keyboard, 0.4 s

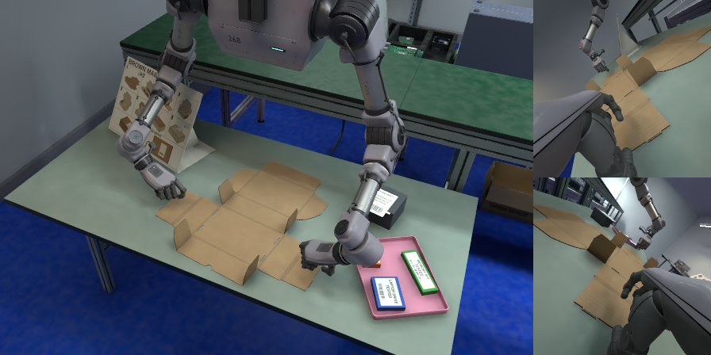R -299 1086 1157, 15 98 -10, 84 -18 -52, 28, tips 15 17 108, 24 76 109, 5 43 74, -11 40 66, -27 38 59. L 152 1086 879, -15 98 9, 84 18 -52, 28, tips 16 -17 109, 24 -76 110, 5 -43 74, -11 -40 66, -27 -38 59. Base. Camera 1112, 1 65 76, 100 -1 0

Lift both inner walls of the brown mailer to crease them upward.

R> d2 f15 x1 L> a3 f15 w1
